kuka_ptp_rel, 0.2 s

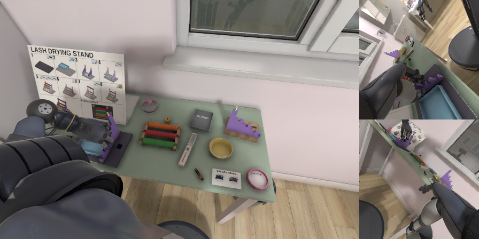R joints -38 62 -51 138 -56 -25 65, 149 -101 -9, 21 26 -94, 61 72 34, 96, tips 15 -13 123, 24 106 124, 6 106 125, -10 40 66, -21 40 59. L joints -41 30 55 116 93 -93 -97, 233 450 60, 26 3 -97, -29 95 -5, 7, tips 14 -34 124, 30 -56 125, 6 -56 125, -10 -43 56, -22 -42 51. Torso joints 706. Base. Head 33 51. Camera 114 41 611, 52 34 -78, 54 -84 0

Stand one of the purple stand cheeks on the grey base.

R: PTP_REL {A1 0.10, A2 0.00, A3 -0.05, A4 0.00, A5 0.15, A6 -0.01, A7 -0.08}
L: PTP_REL {A1 -0.91, A2 0.95, A3 3.53, A4 2.90, A5 2.70, A6 -1.93, A7 3.44}
L: GRIP(19.3)
L: SET_thumb({thumb_x -0.1, thumb_y 5.6, thumb_z 0.8})
L: SET_index({index_x -0.7, index_y -7.6, index_z 0.6})
L: SET_middle({middle_x 0.2, middle_y -7.8, middle_z 0.7})
L: SET_ring({ring_x 0.1, ring_y 2.2, ring_z 4.1})
L: SET_little({little_x -0.4, little_y 2.0, little_z 3.1})
